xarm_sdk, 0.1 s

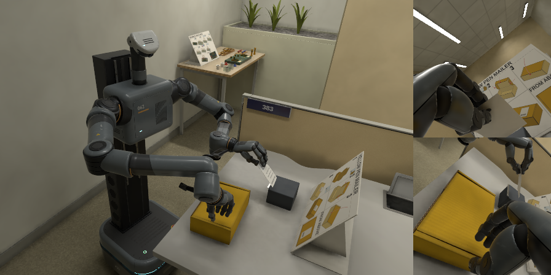R 624 -168 136, 0 0 -100, -8 100 0, 25, tips 17 26 123, 25 68 125, 6 67 125, -14 68 121. L 619 151 184, 77 16 -62, -61 -12 -78, 0, tips 17 -40 123, 24 -53 125, 6 -52 125, -13 -49 120. Base. Camera 1044 -814 875, -52 70 -49, 78 62 5
right.set_servo_cartesian([623.9, -167.9, 136.0, 179.9, -0.1, -175.5])
right.set_gripper_position(224)
right.move_thumb(17.1, 25.6, 123.2)
right.move_index(25.4, 67.6, 124.7)
right.move_middle(5.6, 67.2, 124.9)
right.move_ring(-14.5, 68.0, 121.2)
left.set_servo_cartesian([619.3, 151.2, 184.2, -128.6, 0.2, -78.7])
left.set_gripper_position(0)
left.move_thumb(16.6, -40.3, 122.8)
left.move_index(24.0, -52.6, 124.7)
left.move_middle(5.6, -52.3, 124.7)
left.move_ring(-12.8, -49.0, 120.4)
base.move(0.0, 0.0, 0.0)

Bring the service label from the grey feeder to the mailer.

right.set_servo_cartesian([624.1, -168.2, 136.2, 179.8, -0.1, -175.5])
right.set_gripper_position(226)
right.move_thumb(17.1, 25.4, 123.6)
right.move_index(25.3, 68.1, 124.8)
right.move_middle(5.6, 67.3, 124.4)
right.move_ring(-14.8, 67.9, 121.2)
left.set_servo_cartesian([611.8, 98.1, 188.1, -128.2, 0.6, -77.9])
left.move_thumb(17.8, -51.3, 118.8)
left.move_index(23.9, -46.1, 122.2)
left.move_middle(5.6, -48.2, 122.8)
left.move_ring(-12.9, -48.8, 120.3)
